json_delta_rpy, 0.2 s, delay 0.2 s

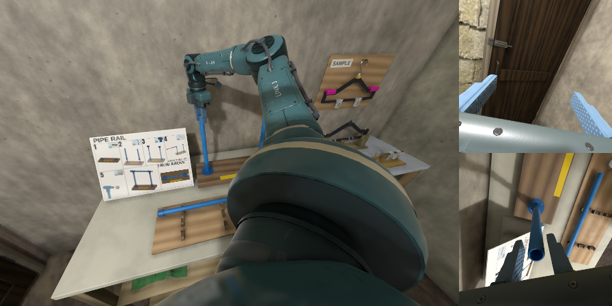R 489 -551 1162, 1 0 -100, -94 34 0, 34. L 430 471 1386, 98 18 -7, 19 -98 11, 110. Base. Head -60 37. Camera 73 -75 1440, 40 -69 -60, -87 -50 0

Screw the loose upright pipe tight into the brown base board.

{"right": {"rotation": {"roll": 0.0, "pitch": 0.0, "yaw": 23.3}}}
